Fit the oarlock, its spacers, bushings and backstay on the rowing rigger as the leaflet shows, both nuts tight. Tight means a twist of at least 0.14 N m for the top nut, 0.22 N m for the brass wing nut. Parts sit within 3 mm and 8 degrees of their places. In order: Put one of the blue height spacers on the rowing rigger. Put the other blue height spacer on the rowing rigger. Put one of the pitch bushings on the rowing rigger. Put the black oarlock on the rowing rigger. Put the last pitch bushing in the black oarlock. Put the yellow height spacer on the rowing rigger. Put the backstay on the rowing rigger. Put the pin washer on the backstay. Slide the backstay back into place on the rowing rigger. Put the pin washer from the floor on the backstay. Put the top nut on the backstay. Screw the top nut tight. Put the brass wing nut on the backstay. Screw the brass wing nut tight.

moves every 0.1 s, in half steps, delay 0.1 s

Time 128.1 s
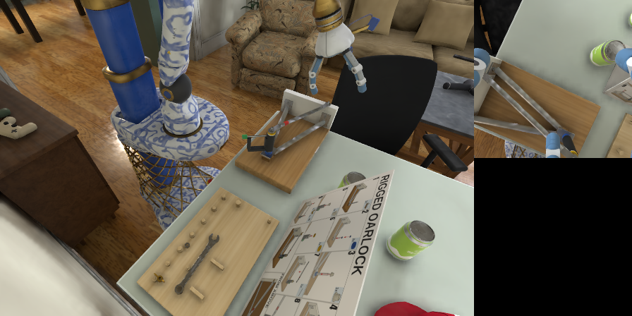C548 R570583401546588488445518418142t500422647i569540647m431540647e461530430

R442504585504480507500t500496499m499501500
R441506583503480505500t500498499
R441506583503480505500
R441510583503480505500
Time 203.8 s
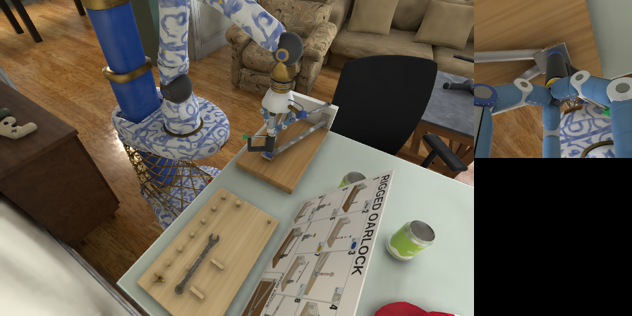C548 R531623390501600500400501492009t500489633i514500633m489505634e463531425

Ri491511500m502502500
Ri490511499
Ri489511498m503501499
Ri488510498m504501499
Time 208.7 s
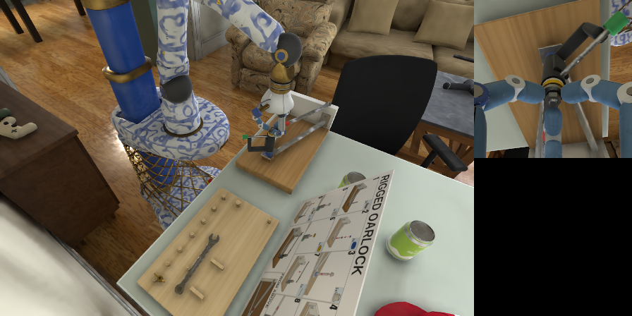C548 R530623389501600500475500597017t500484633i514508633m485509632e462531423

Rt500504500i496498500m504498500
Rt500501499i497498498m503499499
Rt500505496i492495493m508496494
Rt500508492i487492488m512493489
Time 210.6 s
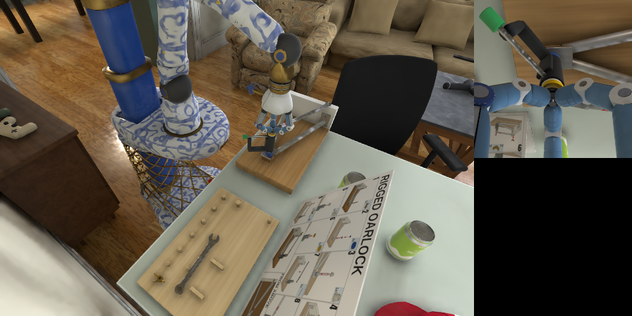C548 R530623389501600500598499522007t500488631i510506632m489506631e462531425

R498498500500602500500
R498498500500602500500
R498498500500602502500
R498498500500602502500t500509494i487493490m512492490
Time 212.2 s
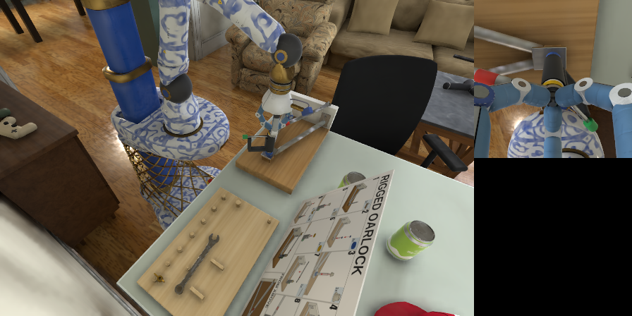C548 R530623389501600500405501468007t500488631i510506632m490506631e464531426

R500498500500564500500t500502499i496498498m503498498
R500498500500530500500t500499500i501500500m499500500
R500498502500510500500t500499500i501501500m499501500
Rt500498500i501501500m498501500
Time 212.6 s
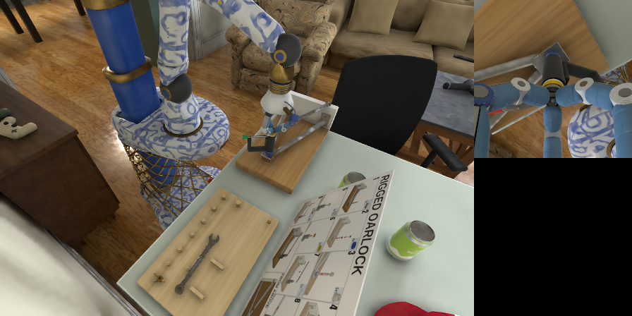C548 R530623389501600500402501518010t500487632i511506632m489506632e463531426

Rt500498499i501501499
Rt500496499i503502499m497502500
Rt500497500
hold
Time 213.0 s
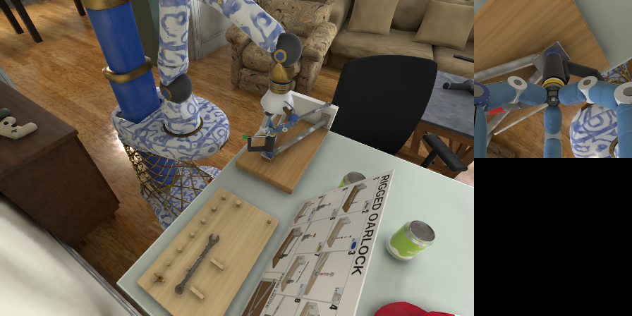C548 R530623389501600500402501518017t500483631i514508632m486508632e463531426

R500498498
R500496498500496500500i501501501m499501501
R500498500500460500500t500499501
R500500500500420500500
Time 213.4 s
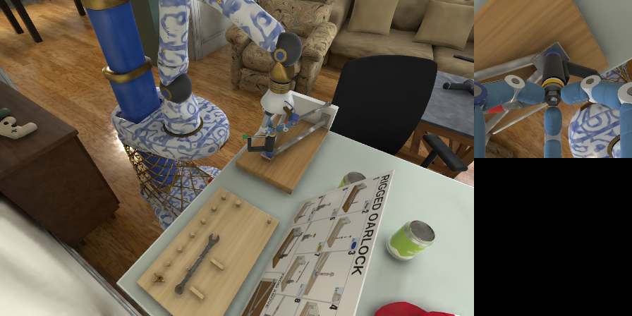C548 R530622389501600500400501505019t500482632i515509632m485509632e463531426

R500500500500402500500m499500500
R500500500500398498500m499500500
R500500500500396498500
R498498500500396500500
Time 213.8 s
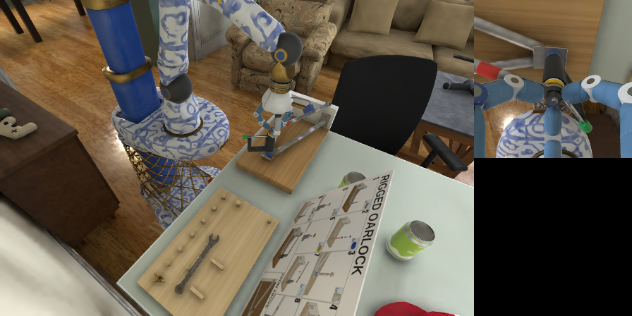C548 R530623389501600500425501434020t500481633i515509632m484509632e463531426

R500498500500398500500
R500500500500398498500
R500500500500396498500
R500500500500396500500
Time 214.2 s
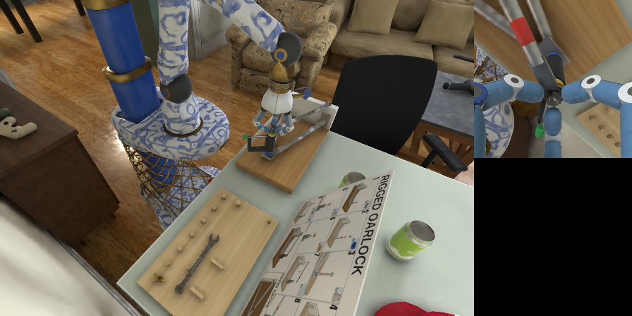C548 R530622389501600500495500400021t500481633i515509632m484509632e463531426

R500500500500396500500
R500500500500398500500
R500498500500398498500
R500500498500398498500
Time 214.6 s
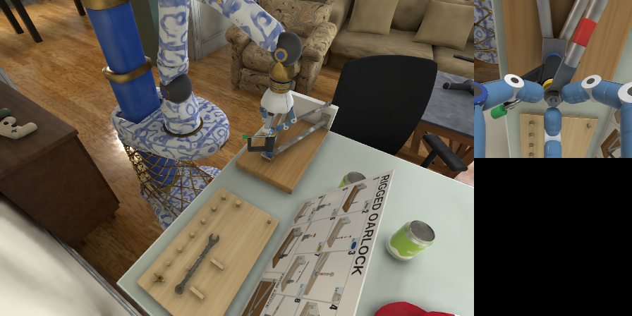C548 R530622389501600500560499420021t500481633i515509632m484509632e463531425

R500500500500396500500e496500491
R500500500500400500500
R500502498500438500500
R500504502500478500500
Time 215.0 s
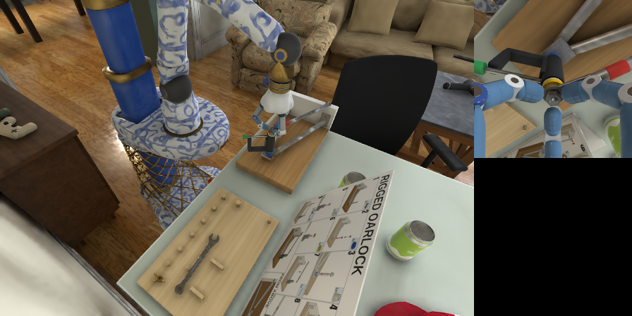C548 R530623389501600500598499481021t500481633i515509632m484509632e462531424

R500506500
R500506500
R500504500
Ri501500501
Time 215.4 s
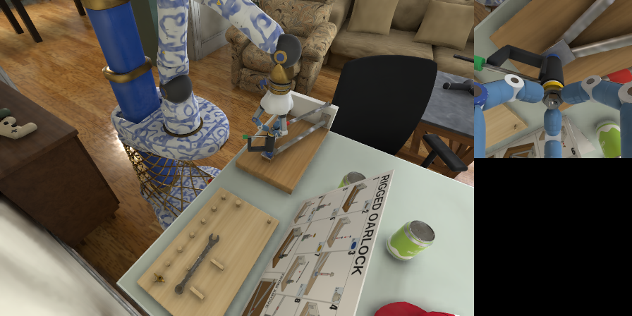C548 R530624389501600500599499485020t500481633i515509631m484509632e462531424

hold
Ri502501502
hold
R500498500
R500494500t500503500i500500502m502499500
Rt500505500i497498501m504498500
Rt500505500i495497500
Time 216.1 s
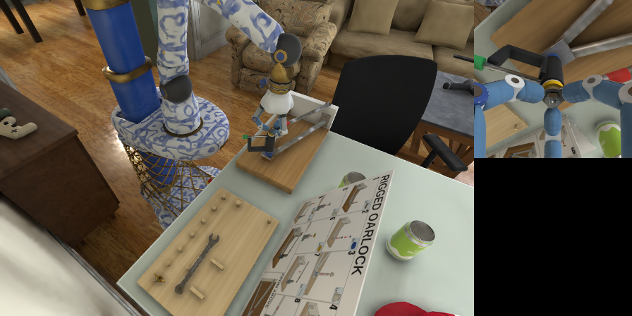C548 R530623389501600500599499485018t500484633i515509633m485508633e462531424

Rt500505500i495497499m504498500
Rt500504500i495497499m504498500
Rt500499500i495497500m502499500
Rt500502498i497498498m503498498
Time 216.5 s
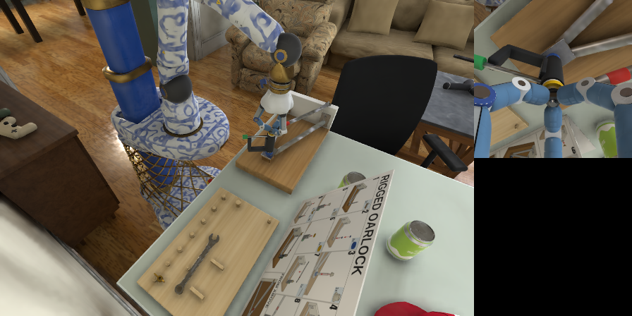C548 R530623389501600500599499485010t500488633i511507633m488507633e462531424

Rt500508494i489494491m511493491
Rt500513491i485492486m515491487
hold
hold
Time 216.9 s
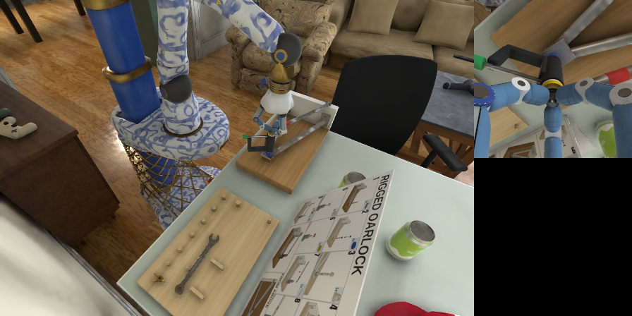C548 R530623389501600500599499485010t500487633i510506633m488507633e462531424

hold
R500498500500540500500
R500500500500578500500
R500500500500590500500i484491486m516490486
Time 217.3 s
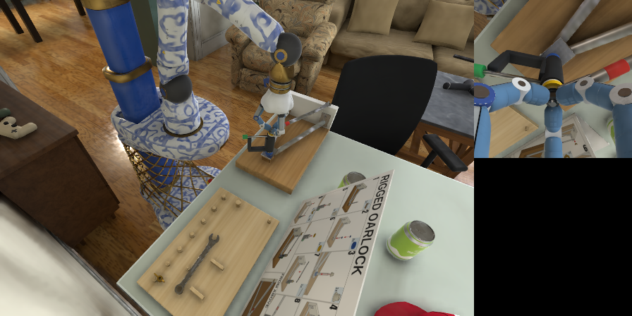C548 R530623389501600500594499465010t500487633i511506633m488507633e462531424

R500500500500592500500t500514490i482490484m518489484
R500500500500594502500t500515488i480489481m519488482
R500500500500594502500t500516487i480489480m520487480
R500500500500592500500
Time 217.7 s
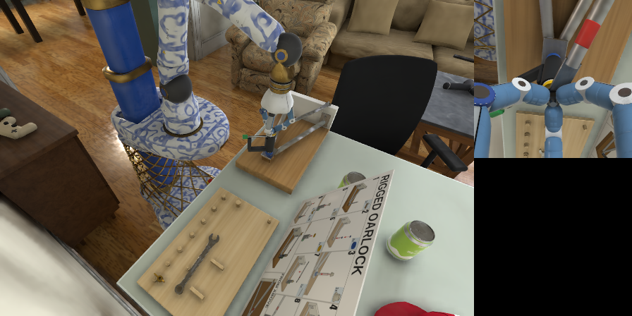C548 R530623389500600500540500408010t500488633i511506633m489507633e463531424

R498500500500592500500m520487481
R498498500500592500500
R498498500500588500500
R498500500500570500500
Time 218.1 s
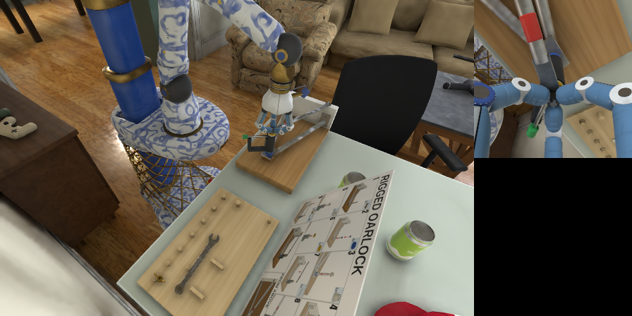C548 R530623389501600500480500402010t500488633i511506633m489507633e463531425

R498500500500548500500
R498498500500538500500
R498498500500538500500
R498500500500538500500
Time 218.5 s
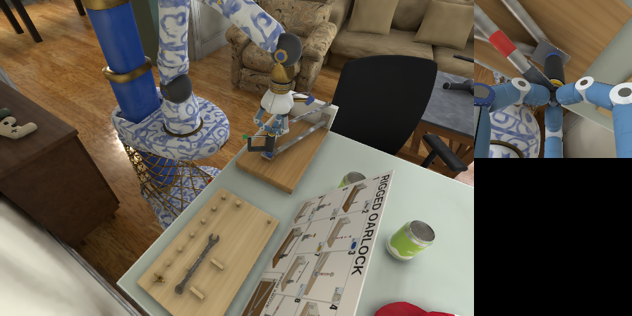C548 R530623389501600500444501417010t500488633i511506633m489507633e463531425

R498500500500538500500
R498498500500538502500
R498498500500536502500
R498500500498536500500
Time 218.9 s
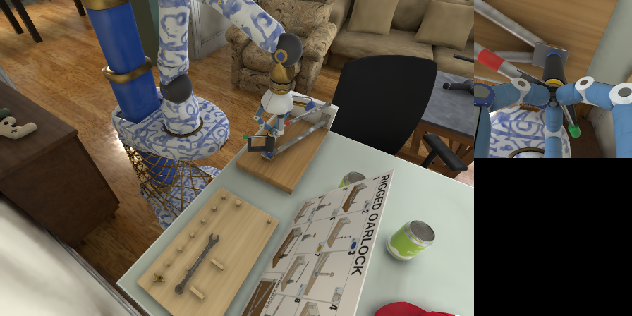C548 R530623389500600501422501437010t500488633i511506633m489507633e463531425

R498500500498534500500t500516488i479489480m519486481
R498498500500522500500
hold
hold
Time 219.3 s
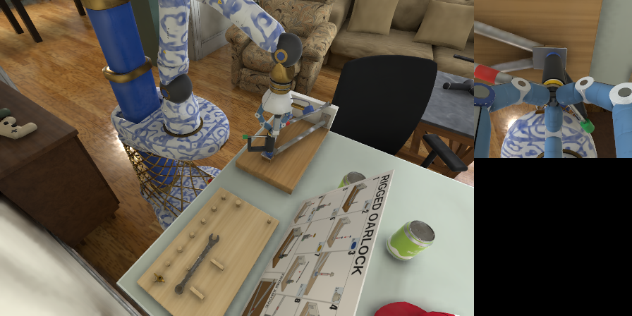C548 R530623389501600500411501454009t500488633i511506633m489507633e463531425

Rt500512491i483492485m515489486
Rt500504497i494497496m506496496
Rt500499500i501500500m499500500
Rt500498500i501501500m499501500
Rt500498500i502501500m498501500
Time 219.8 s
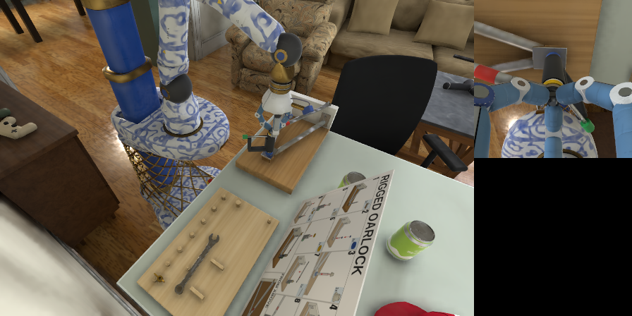C548 R530623389501600500411501454011t500486633i512506633m488507633e463531425

R500500500t500497500i502502500m497502500
Rt500496500i504503500m496502500
hold
hold
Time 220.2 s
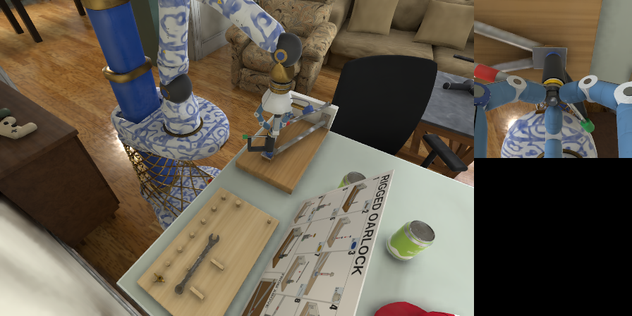C548 R530623389501600500411501454019t500482633i515508633m485509633e463531425

Ri501501500m499500500
hold
Ri500500499
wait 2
R500500500500458500500
R500500500500416500500
R500500500500402500500
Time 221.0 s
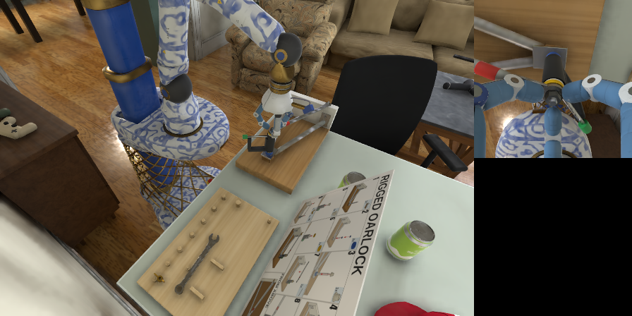C548 R530623389501600500418501443021t500481633i516509633m484509633e463531425

R500498500500400498500t500503500i498499500m503498500
R500498500500400498500t500505500i496498500m505497500
R500500500500408500500t500505500i496498500
R500500500500444500500t500505500i496498500m505497500
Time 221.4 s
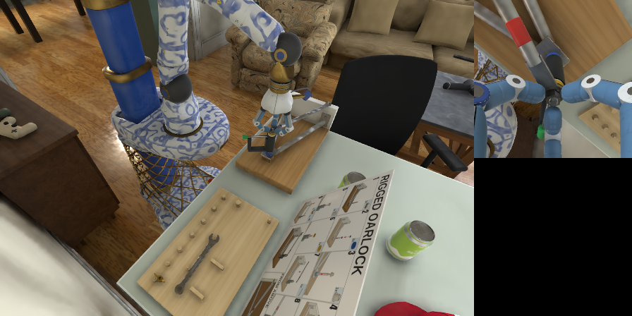C548 R530623389501600500489500401015t500485633i514508633m487508633e463531425

R500500500500482500500t500505500i496498500m505497500
Rt500500499i496498500m500500499
R500500500500500500500t500503497i496498497m505497496
Rt500509493i488493491m513493489
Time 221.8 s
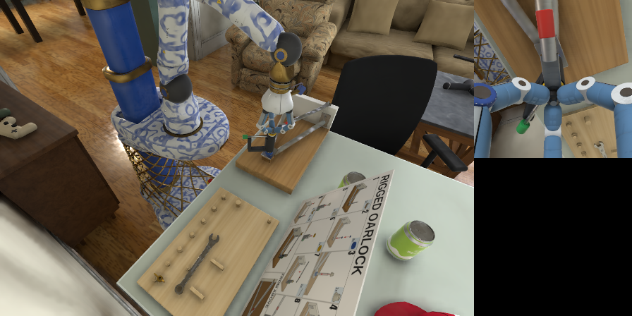C548 R530623389501600500506500400009t500488632i511506633m489506633e463531425

Rt500512491i485492487m517491486
Rt500511493m515491488
Ri486492488
R500500500500502500500
R500500500500514500500
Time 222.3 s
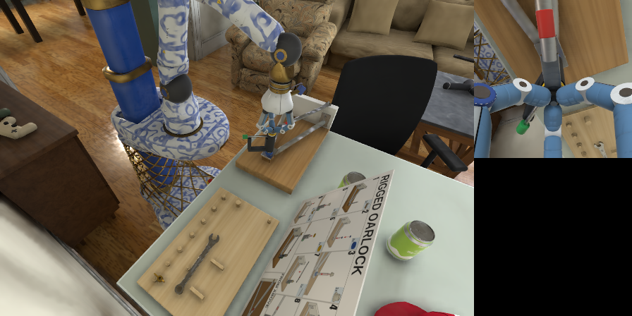C548 R530623389501600500506500400008t500489632i511506632m490506632e463531425

R500500500500524500500
R500500500500528500500
R500500500500530500500
R500500500500530500500
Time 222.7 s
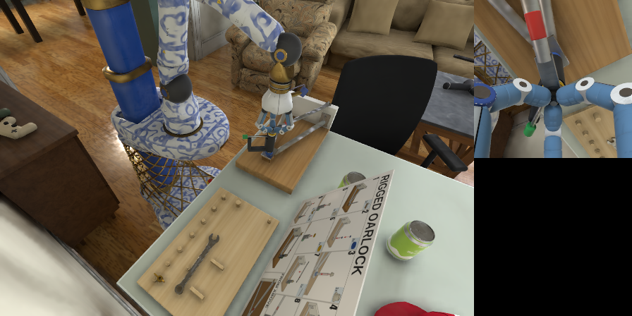C548 R530623389501600500487500401008t500489632i511506632m490506632e463531425

R500500500500528500500
R500500500500528500500
R500500500500526500500
R500500500500516500500
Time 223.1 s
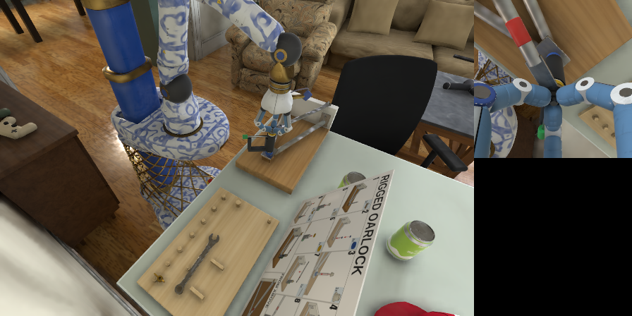C548 R530623389501600500466500406008t500489632i511506632m490506632e463531425

hold
hold
Rt500509494i487492489m514492489
Rt500504498i494496496m506496496
Rt500499500i500500501m500500501
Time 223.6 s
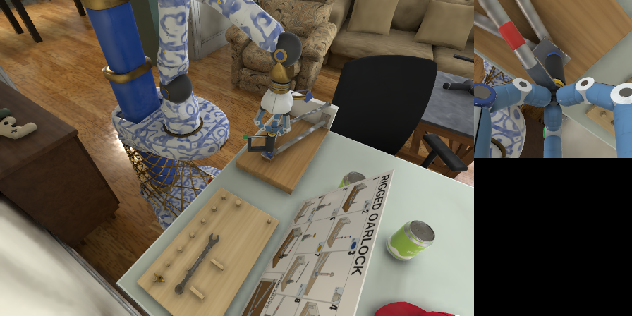C548 R530623389501600500462500408008t500489632i511506632m490506632e463531425

Ri501501500m499501500
Rt500498500i502501500m498501500
Rt500498499i502501499m498501499
Rt500496499i503502499m497502499
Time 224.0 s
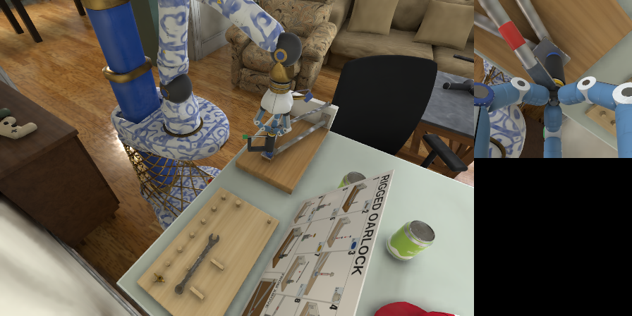C548 R530623389501600500462500408012t500486632i513507632m488507633e463531425

Rt500495500i504502500m496503500
Ri503502500m497502500
hold
hold
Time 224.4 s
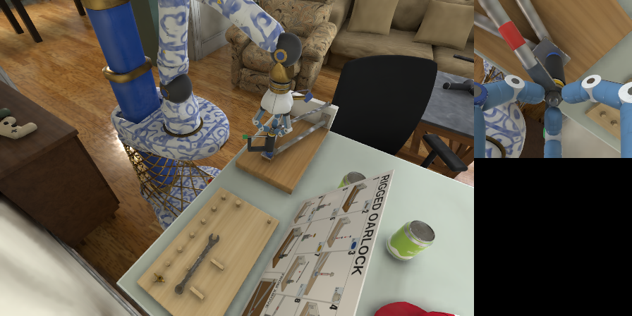C548 R530623389501600500462500408021t500482632i516509632m485509632e463531425

hold
R500498500500460500500
R500500500500422500500
R500500500500410500500
R500500498500410500500t500503500i498499500m502499500
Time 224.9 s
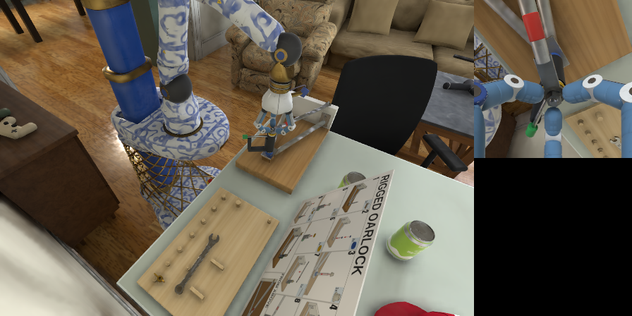C548 R530623389501600500508500400021t500482632i516510632m484509632e463531425

R500500498500410500500t500505500i496498500m504498500
R500500500500416500500
R500500500500448500500t500504500i496498500m504497500
R500500500500482500500t500504500i496497500m504497500
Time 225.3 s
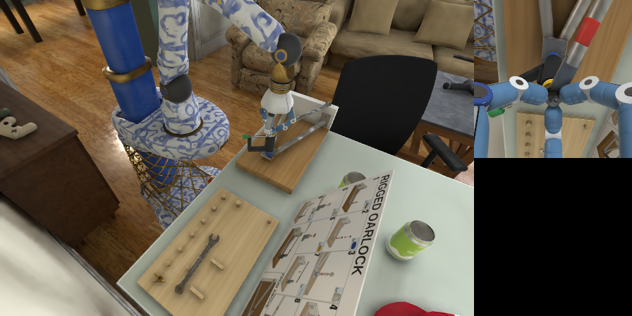C548 R530623389501600500560499420012t500486632i513508632m488507632e463531425

Rt500504500m504497500
Rt500499500i500499500m501500500
R500500500500506500500t500505496i492496494m508495493
R500500500500524500500t500511491i485491487m516491486
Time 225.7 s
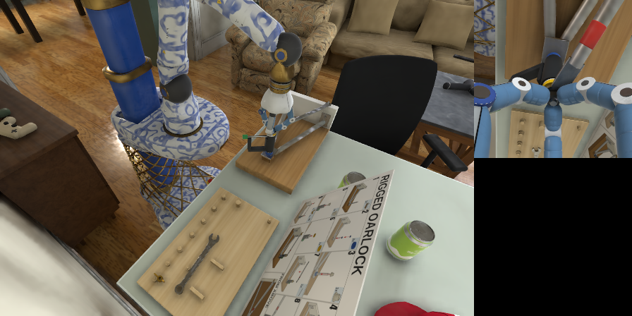C548 R530623389501600500560499420010t500487632i511507632m489506633e463531425

R500500500500546500500t500516488i480489481m520488480
R500500500500556500500t500514489i481489483m519489482
R500500500500556500500
R500500500500556500500
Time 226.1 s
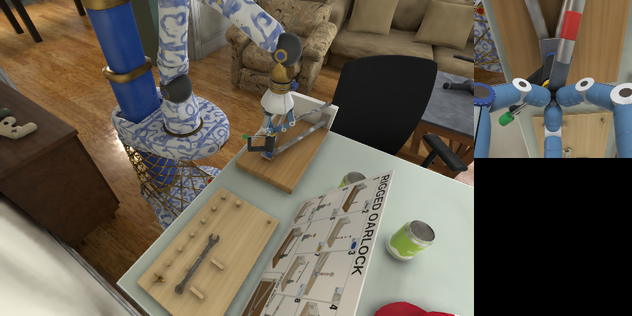C548 R530623389501600500525500403008t500488632i510506632m490506632e463531425

R500500500500556500500
R500500500500554500500
R500500500500554500500
R500498500500556500500
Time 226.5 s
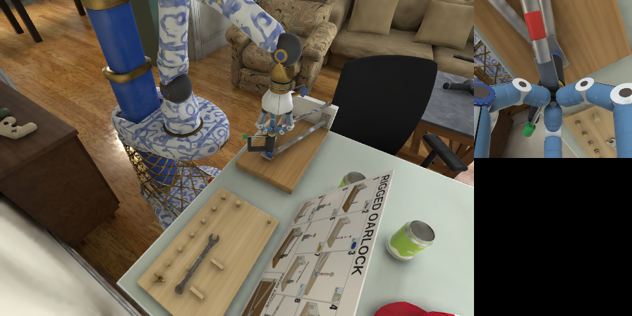C548 R530623389501600500483500401008t500488632i510506632m490506632e463531425

R500498500500552500500
R500500500500532500500
hold
Rt500511492i485491487m516491486
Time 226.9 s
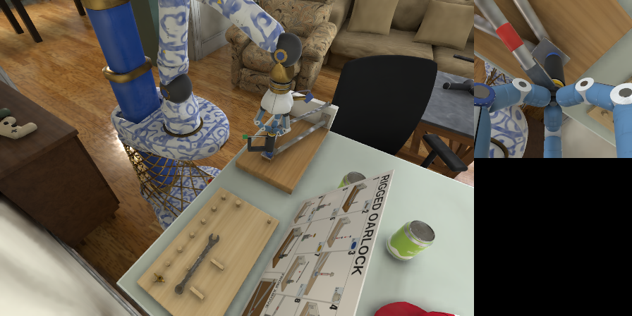C548 R530623389501600500459500409008t500489632i510506632m490506632e463531425

Rt500509493i487492489m514491488
R500498500500502500500
R500500500500518500500
R500500500500534500500
R500500500500540500500
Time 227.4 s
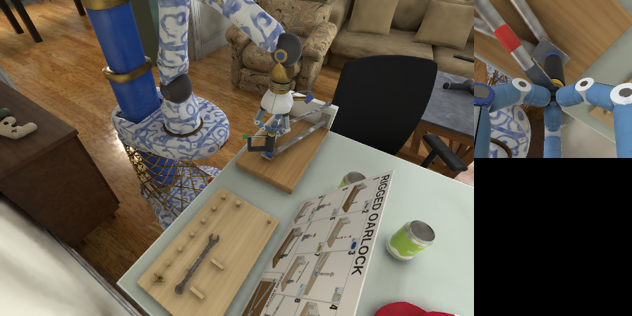C548 R530623389501600500454500411008t500488632i510506632m490506632e463531425

R500498500500540500500
R500498500500540500500t500511492i486492488m515491487
R500500500500540500500t500510493i487492489m514492488
R500500500500540502500
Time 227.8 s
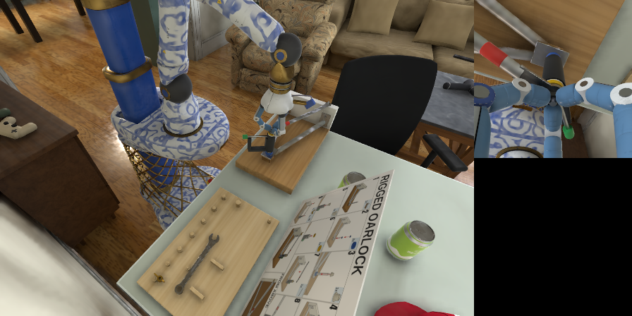C548 R530623389501600500429500430008t500488632i510506632m490506632e463531426

R500498500500538502500
R500498500500524500500
hold
hold
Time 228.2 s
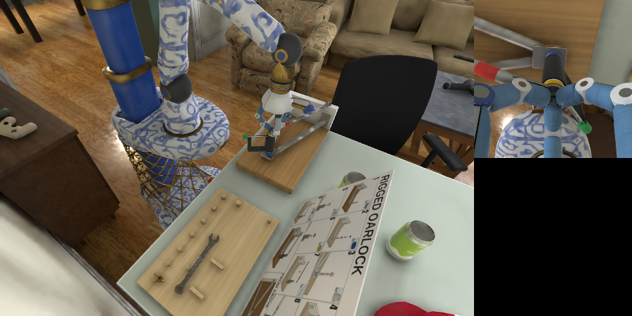C548 R530623389501600500413500451008t500488632i510506632m490506632e463531426

R500500500500516500500
R500500500500532500500
R500498500500536500500
R500498500500536500500
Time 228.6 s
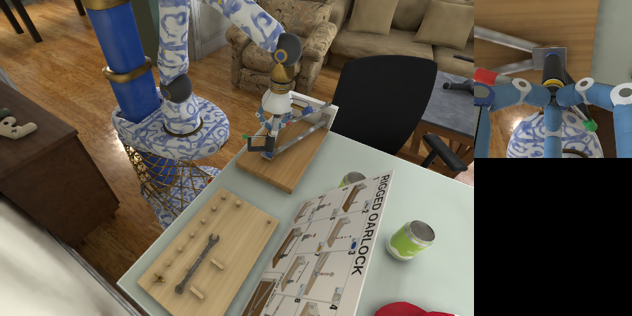C548 R530623389501600500406501465008t500488632i510506632m490506632e463531426

R500500500500536500500
R500500500500538500500
R500498500500538500500
R500498500500536500500
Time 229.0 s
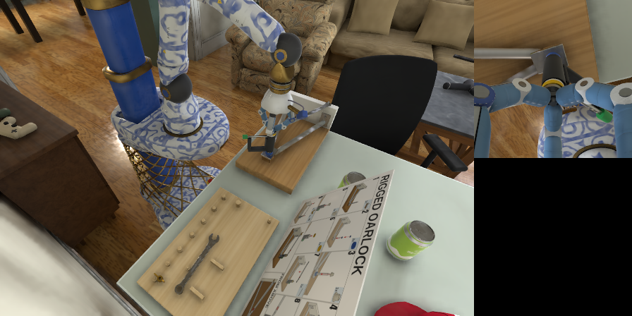C548 R530623389501600500400501493008t500488632i510506632m490506632e463531426

R500500500500536500500i485492488m515490488
R500500500500534500500t500512491i483491485m516489485
R500498500500522500500t500513490i481490483m518488483
Rt500514489i481490482m519488482
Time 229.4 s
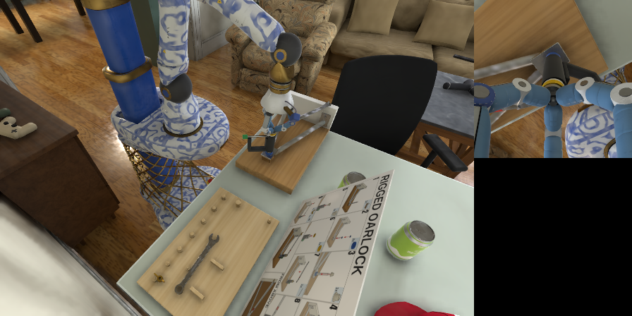C548 R530623389501600500401501516008t500488632i511506632m490506632e463531426

hold
hold
Rt500507495i489494492m510493492
Rt500499500i499500500m501500500
Ri501500500m499500500
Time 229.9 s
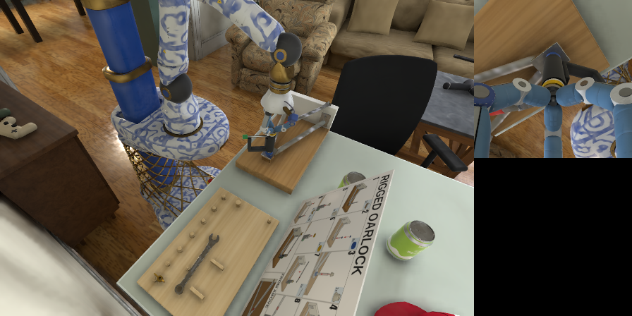C548 R530623389501600500402501519008t500488632i511506632m490506632e463531426

R500500500t500498500i502501500m498501500
Rt500498500
Rt500497500i502502500m498501500
Rt500495500i504503500m496502500
Ri503502500
